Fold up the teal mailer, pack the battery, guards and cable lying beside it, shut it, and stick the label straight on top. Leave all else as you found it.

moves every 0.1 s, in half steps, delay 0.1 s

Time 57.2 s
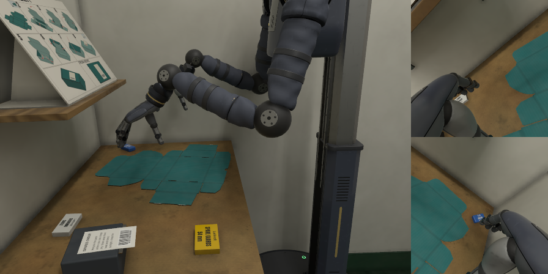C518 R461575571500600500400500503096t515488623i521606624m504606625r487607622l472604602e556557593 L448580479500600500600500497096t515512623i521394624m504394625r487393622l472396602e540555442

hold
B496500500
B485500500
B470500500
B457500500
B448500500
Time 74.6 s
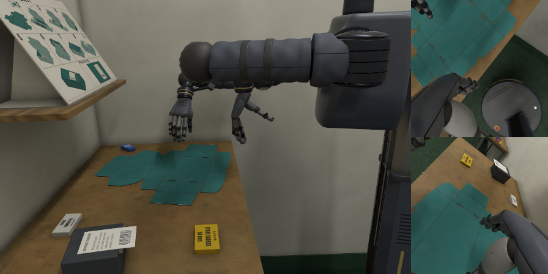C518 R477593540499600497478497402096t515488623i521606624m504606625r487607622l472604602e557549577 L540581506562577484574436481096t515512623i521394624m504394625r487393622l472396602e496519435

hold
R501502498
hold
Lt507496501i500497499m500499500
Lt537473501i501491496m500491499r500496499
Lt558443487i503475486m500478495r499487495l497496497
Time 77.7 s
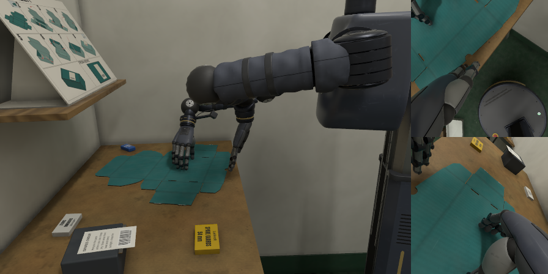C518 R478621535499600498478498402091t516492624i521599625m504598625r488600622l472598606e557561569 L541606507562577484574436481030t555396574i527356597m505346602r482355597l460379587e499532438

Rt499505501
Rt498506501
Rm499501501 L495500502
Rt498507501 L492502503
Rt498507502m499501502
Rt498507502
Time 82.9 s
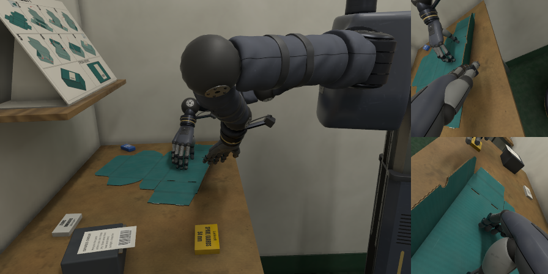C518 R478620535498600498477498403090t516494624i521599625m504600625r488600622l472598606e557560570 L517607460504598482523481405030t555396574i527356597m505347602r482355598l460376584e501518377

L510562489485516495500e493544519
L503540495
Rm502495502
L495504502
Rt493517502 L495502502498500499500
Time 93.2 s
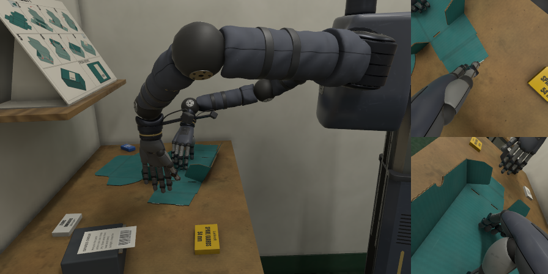C518 R478620535498600498477498403090t515494624i521599625m504599625r488600622l472598606e557560570 L465604436492577437491436424030t555396574i527356597m505346602r482355597l460377585e497513389

L503530495498500499500
hold
L496502505
Rm500495501
Rt497513502 L493512501
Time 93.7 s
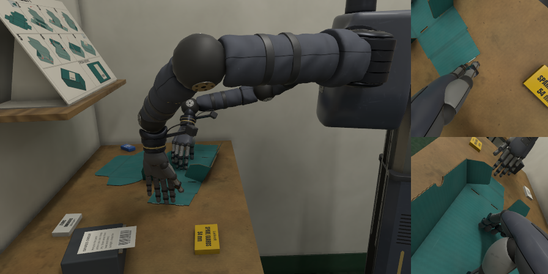C518 R478620535498600498477498403090t515494624i521599625m504599625r488600622l472598606e557560569 L466607434492577436491436424030t555396574i527356597m505346602r482355597l460377585e497515388

L494526504
Rm501495501 L496528509
L497516516m500501500
L499516520501500498500m498500500
L499518520502500496500
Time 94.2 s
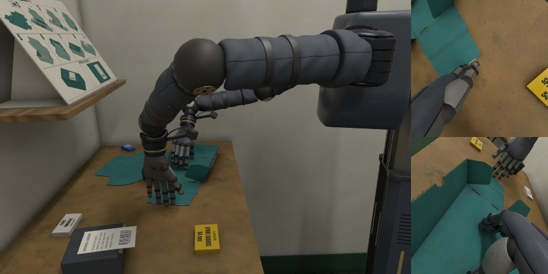C518 R478620535498600498478498403090t515494624i521599625m503598625r488600622l472598606e557560569 L466610437492579439492439421028t555396574i527356597m505350606r482355597l460377585e496517389

L500524509511500496500m499496495
Rm502496501 L498534495522498495500m499494493
L496540489528498493500m499491490
L496540489529500494500m499493493
L498540495531500495500m499493492
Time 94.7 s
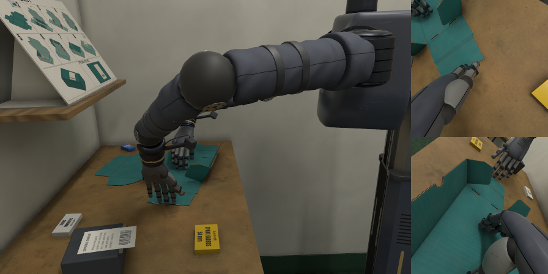C518 R478620535498600498477498403090t515493624i521599625m504598625r488600622l472598606e557560569 L467616435495591460491460409027t555396574i527356597m504352608r482355597l460377585e501523377

Rt498515502m502497502 L499540497531498495500m499492491e523532462
L501540498531498495500m499490489
L501538503530496497500m500488487
L502538505530496497500m500488486
L502538510531496495500
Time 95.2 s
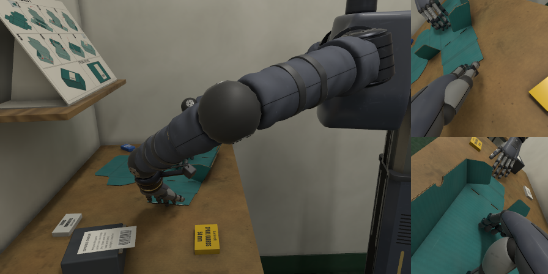C518 R478620535498600498477498403090t515494624i521599625m504598625r488600622l472598606e557560570 L467624434498600492494492401027t555396574i527356597m504352607r482355597l460377585e509534365

L504538515531496495500m500487484
L503536517532496498500m500488486
L501518521529496499500m501489486
L500490529525498499500i500502502m501490486
Rm501497501 L500466538518502500500i500503504m501491487
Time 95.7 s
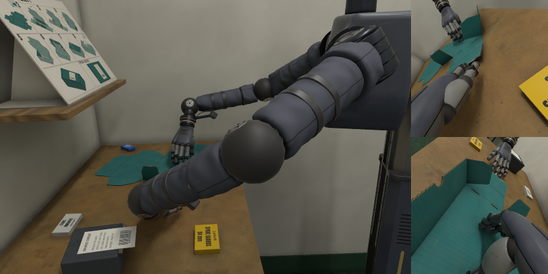C518 R478620535498600498477498403090t516494624i521599625m504598625r488600622l472598606e557560570 L469628437501597522498522403032t555396574i527353592m504346602r482355597l460377585e516546361

L501456545511504501500i500504505e495486497
L501456554504506500500i500504506m501494491
Rm501497502 L501464563500508500500i500506508m501494492
L502474570497510501500i500508510m501492487
L501482572496512500500i500510512m501494490
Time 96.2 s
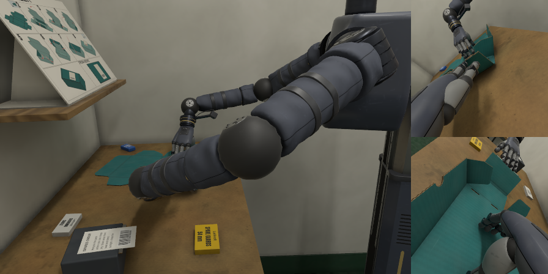C518 R478620535498600498477498403089t516494624i521599625m504599625r488600622l472598606e557560570 L470617450502596528493528404032t555396574i527356597m504341595r482355597l460377585e513544364

Rm500497502 L499486572496512500500i500501501m501497493e465492545
L498496570496512500500i500498498m501498496e465494550
Rt498513501 L501508572494510499500m501500500e468498553
L506516571491506500500m500502503
Rm501497501 L507516570486502502500m500504507
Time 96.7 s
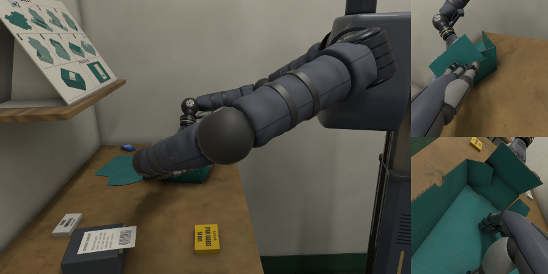C518 R478620535498600498478498403089t515495624i521599625m504599626r488600622l472598606e557560570 L472616469504597524484525404034t555396574i527357597m505337586r482355597l460377585e505543377

L508516568483500503500m500505508
L500496533486500502500m500506509
L491472473m499506510
L480450435m500506510e513456444
Rm501496501 L479436428m499505508e518452440
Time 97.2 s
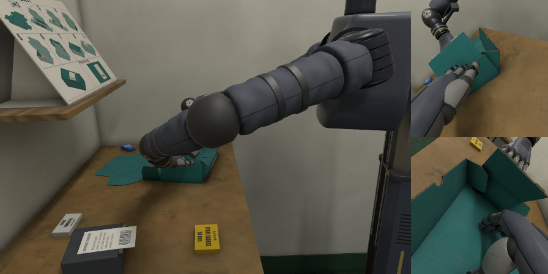C518 R478620535498600498478498403089t516495624i521599625m504599625r488600622l472598606e557560570 L472611469502599516484516403031t555396574i527357597m505343596r482355597l460377585e502536378

R505522503 L480426435e521452441
R505500503 L482420440m500503504e524456445
R504468502 L484416441m500501502e522454453
R503438499498498499500t500508501m500498500 L486412440
R503440499t501494500m499502499 L493434455
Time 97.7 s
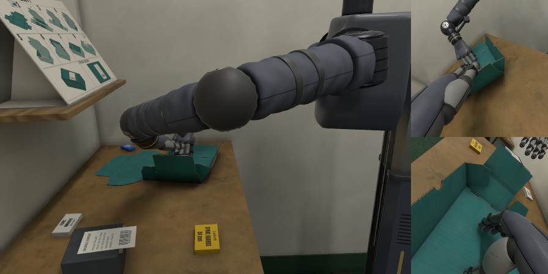C518 R478614536500600498479498402075t514507626i521599625m505596626r488600622l472598606e558558573 L467588452502599516484516403030t555396574i527357597m504346602r482355597l460377585e509524363

R503472499t501489499 L499472479m500499498
hold
Rt501494499m500501500
Lm500499498
Lm500498497
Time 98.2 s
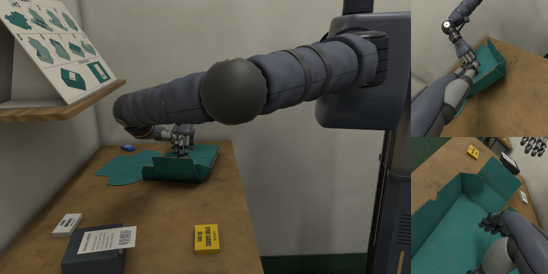C518 R479610536500600497479497402088t515496625i521599625m504598625r488600622l472598606e558556573 L467585449503599515484516403029t555396574i527357597m504348604r482355597l460377585e510523362

L504500497
R501500498 L504500497m500497497
L505500498
Lm500497496
Lm500498497
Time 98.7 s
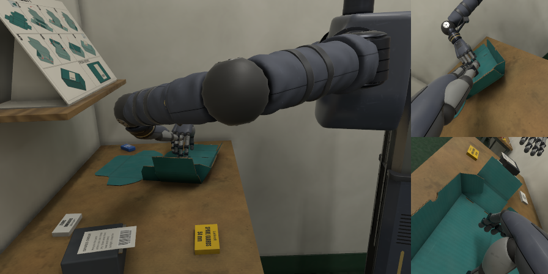C518 R479610535500600498479497402088t515495625i521599625m504598625r488600622l472598606e558556573 L468584449503599515484516403030t555396574i527357597m504346602r482355597l460377585e510523361

L501500498m500500499
Lm500501501
hold
Lt509506503i499504504m500502502
Lt523530519i497510511m500512511r501505505l501501502
Lt517559537i496525521m500526518r503515513l503504505
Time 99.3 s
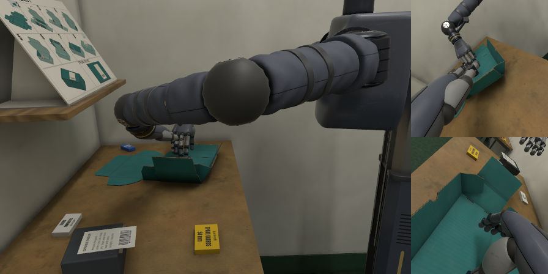C518 R479610535500600498479497402088t515495625i521599625m504598625r488600622l472598606e558557573 L468584449503599515484516403033t566404579i526361602m504350606r482356598l460377585e511523361

Lt484583546i496527520m500534519r504529520l507510511
Lt446586532i497526515m500528511l509512512
Li498515507m500518506r502516508l508513511
Lt465530500m500512502r501512505
Lt485513497
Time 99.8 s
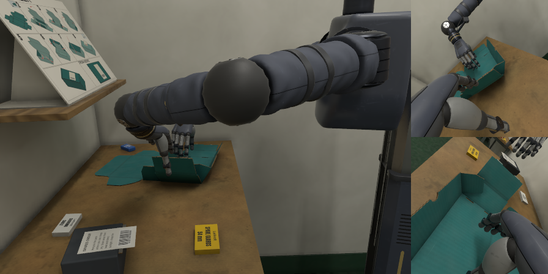C518 R479610535500600498479498402088t515495625i521599625m504598625r488600622l472598606e558557573 L468584449503599515484516403096t523506625i521393624m504390625r487388619l470393600e510523361

Lt492506498l502502502
Lt496503499l502502501
Ll501501501
hold
L503498512500496500500t500489502i500511502m500506500r500506500l500505503
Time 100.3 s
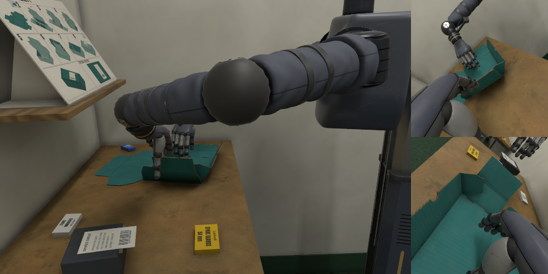C518 R479610535500600498479498402088t515495625i521599625m504598625r488600622l472598606e558557573 L468584449503599515484516403096t515513623i521394624m504394625r487393621l472397603e510523361

L515496547498482499500t500488502i500517502m500512500r500512500l500509505
L527494579498468499500t500487501m500512500r500512500l500509504
R502500501e500502500 L532492591497462501500t500489500i500510500m500512500r500512500l500510504e476462531
Re501498503 L530492590497464501500t499491500i500510500m500512500r500512500l500513502e470446545
L526494576498470499500t500490500i500510500m499512500r500512500l500512500e470438554
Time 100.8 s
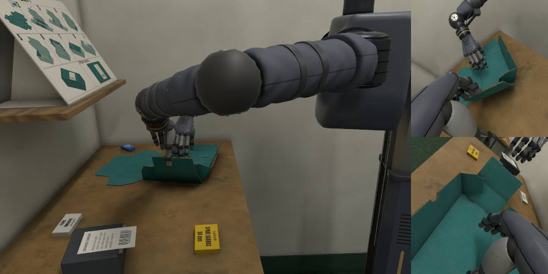C518 R479610535500600498479498402088t515495625i521599625m504598625r488600622l472598606e558556574 L473583465499599513507513401070t515495625i521413626m505410625r487409622l473411609e505515368

L523496564500474500500t500490500i500510500m499512500r500512500l500509499e474434559
L523496560500474500500t500491500i500512500m500512500r500512500l500509499e478448560
L524496562499474497500t500491500i500512500m500512500r500512500l500505500e479486554
L522494566498474499500t500490500i500507500m500505500r500505500l500506500e478514545
L521494568498470499500t500491500i500504500m500505500r500505500l500504500
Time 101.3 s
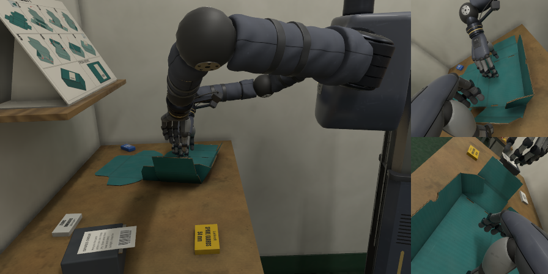C518 R479610535500600498479498402088t515495625i521599625m504598625r488600622l472598606e558556574 L480582485496599511533511406035t515480625i521432626m504429625r487429622l473427609e499507384

L526494576498466499500t500494498i500505498m500503499
L528500576499464502500t500497500i500501500m500503500
L531506561501462503500t500499500i500499500
L533512542503462504500
L535518528504462506500
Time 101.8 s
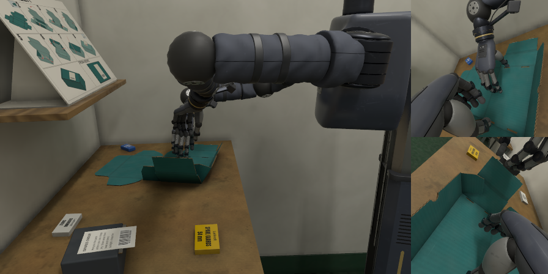C518 R479610536500600497479497402088t515495625i521599625m504598625r488600622l472598606e558556574 L487582502493599509560511421026t515474625i521433626m504432625r487432622l472430609e494517402

L537520520505464507500e496534556
L537522515505464507500e498530559
L535524515504464506500
L537526515504464506500
L534522516504464506500
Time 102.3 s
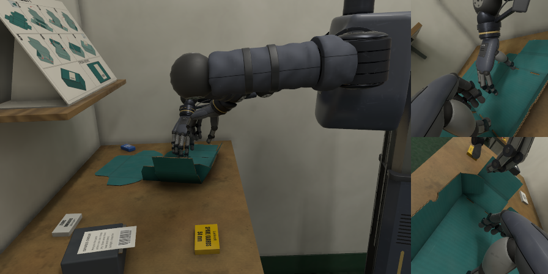C518 R479610535500600498479498402088t515495625i521599625m504598625r488600622l472598606e558556574 L497588507484598509582519446027t515474625i521433625m504432625r487432622l472430609e494527419

L535524515504464506500
L535524515504464506500
L535524515504464506500e526538575
L525532512502470505500
L505550509
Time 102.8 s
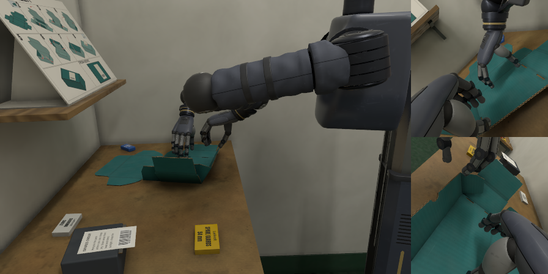C518 R479610535500600498479497402088t515495625i521599625m504598625r488600622l472598606e558556574 L506596511475597506594526480027t515474625i521433625m504432625r487432622l472430609e500538437

L489554504
L487542498500500500500
L492524498
L497510501
hold
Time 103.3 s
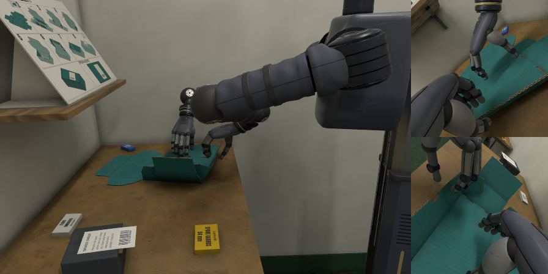C518 R479610535500600498479498402088t515495625i521599625m504598625r488600622l472598606e558556574 L504605512475597505595526481027t515474625i521433625m504432625r487432622l472430609e501544437

hold
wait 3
L500498500
L499498502
hold
L500500500
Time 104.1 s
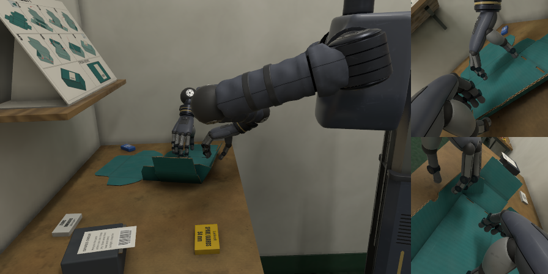C518 R479610535500600498479497402088t515495625i521599625m504598625r488600622l472598606e558556574 L504605512475597505595526481027t515474625i521433625m504432625r487432622l472430609e501544437

hold
L500502500t500496500i500504500m500504500r500503500l500503500
L496514498t500495500i500505500m500505500r500505500l500505500e501500503
L494526499t500495500i500506500m500506500r500505500l500505500
L491530500t500495500i500506500m500506500r500505500l500505500
L493526501t500495500i500506500m500506500r500505500l500505500
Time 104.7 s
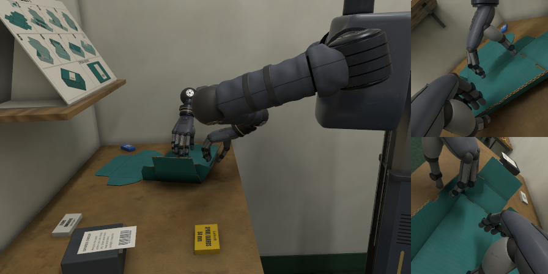C518 R479610535500600497479497402088t515495625i521599625m504598625r488600622l472598606e558556574 L503610512475597505595526481014t515468625i521439626m504439626r487437622l472436609e502545437

L496516500t500495500i500506500m500506500r500505500l500505500
Lt500495500i500506500m500506500r500505500l500505500
Lt500495500i500506500m500506500r500505500l500505500
Lt500495500i500505500m500505500r500505500l500505500
Lt500495498i500504498m500502498r500509500l500508500
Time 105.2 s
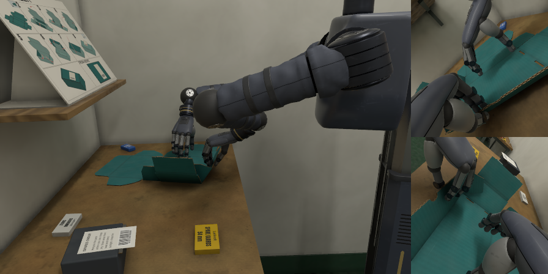C518 R479610535500600498479497402088t515495625i521599625m504598625r488600622l472598606e558556574 L502612512475597505595526481002t515463625i521446626m504446627r487445622l472444609e502546437

Lt501484494i499508496m501504497
Lt503474488i499513493m501507495
L501500498t503471486i499514493r502506497
L502500487i499514494m500507497r502507497l501501500
L503500470
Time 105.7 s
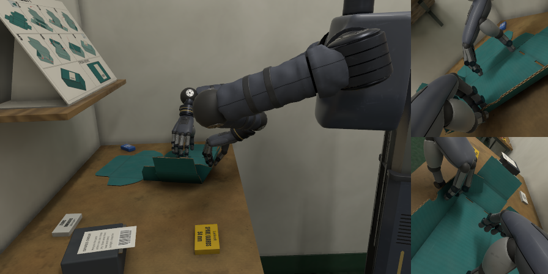C518 R479610535500600497479497402088t515495625i521599625m504598625r488600622l472598606e558556574 L502612511474597505595526480000t516461624i523448625m504448625r487449622l472450609e502546437

L505500452500498500500t503473487r501506497e488496465
L506502436500496500500e487496458
L505502429e487496449
L507502430501496498500e488498446
L507502430e490496447
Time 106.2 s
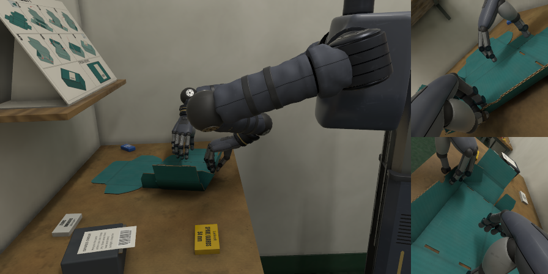C518 R479610535500600497479497402088t515495625i521599625m504598625r488600622l472598606e558556574 L504612495474596505595526482000t516462624i523449625m504448625r487450622l473451609e499545425

L509502431500496500500e492498447
L507502430500496500500e495498446
L507502430e495496445
L507502430e497494445
L507502430500496500500e500496445
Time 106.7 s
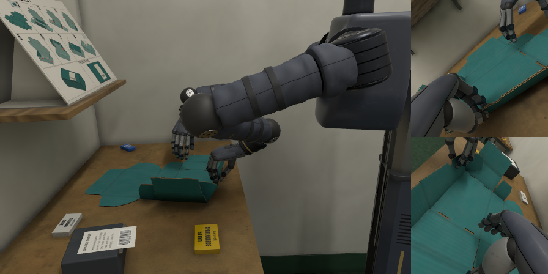C518 R479610535500600497479497402088t515495625i521599625m504598625r488600622l472598606e558556574 L506612476474596504595527484000t516462624i523449625m504448625r487449622l473451609e497544410

L507502430e503494444
L506502432501496498500e503490442
L505502443
L505502458
L502502477498498499500
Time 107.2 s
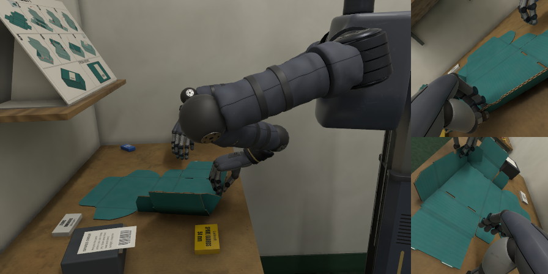C518 R479610535500600497479497402088t515495625i521599625m504598625r488600622l472598606e558556574 L507612460474596504595526486000t516462624i523449625m504448625r487449622l473451609e498542396

hold
hold
Li496514494m501505498r502507497
hold
Rt514508502i501507498m500503500
Rt544533496i502517494m500517499r499507499l499503499 Lt503472487i500513494r501507496
